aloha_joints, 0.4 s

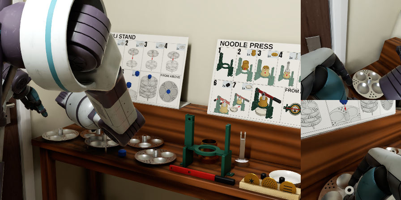R joints 58 -1 -61 62 -7 -85 131, 853 116 41, 50 23 -84, 41 -91 0, 10, tips 21 37 153, 23 79 155, 8 55 93. L joints 16 24 -9 128 -1 -87 83, 623 261 167, 47 -33 -82, -58 -81 0, 18, tips 21 -31 153, 23 -85 155, 9 -54 93. Torso joints 557. Base. Camera -841 -627 625, 93 28 -24, 29 -96 1
[0.275, 0.415, -0.150, 2.240, -0.011, -1.526, 1.444, 0.15, 0.021, -0.031, 0.153, 0.023, -0.085, 0.155, 0.009, -0.054, 0.093, 1.020, -0.026, -1.061, 1.084, -0.123, -1.478, 2.278, 0.08, 0.021, 0.037, 0.153, 0.023, 0.079, 0.155, 0.008, 0.055, 0.093, 0.557, 0.000, 0.000, 0.000]

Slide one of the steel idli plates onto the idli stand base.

[0.275, 0.415, -0.150, 2.239, -0.010, -1.525, 1.444, 0.16, 0.022, -0.031, 0.153, 0.023, -0.085, 0.155, 0.008, -0.054, 0.093, 1.019, -0.026, -1.059, 1.084, -0.123, -1.475, 2.278, 0.00, 0.022, 0.046, 0.151, 0.024, 0.070, 0.152, 0.008, 0.054, 0.090, 0.557, 0.000, 0.000, 0.000]
